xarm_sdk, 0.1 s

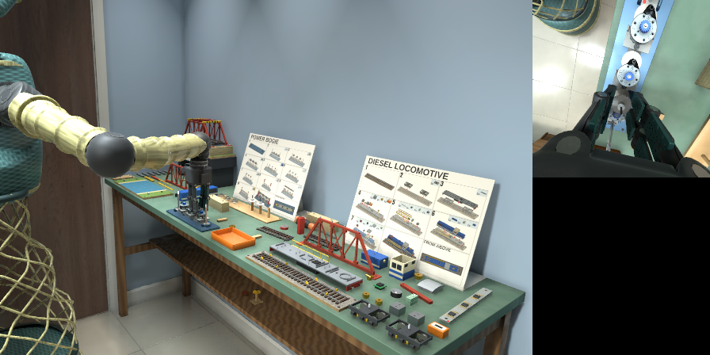R 494 -576 69, -1 1 -100, 97 -25 -1, 28. Base. Camera -559 -1681 529, 78 59 -22, 61 -79 3
arm.set_servo_cartesian([493.5, -576.3, 68.6, -179.3, -0.1, 75.3])
arm.set_gripper_position(210)
base.move(0.0, 0.0, 0.0)

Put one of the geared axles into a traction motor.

arm.set_servo_cartesian([494.0, -576.1, 63.8, -179.4, -0.1, 75.3])
arm.set_gripper_position(152)
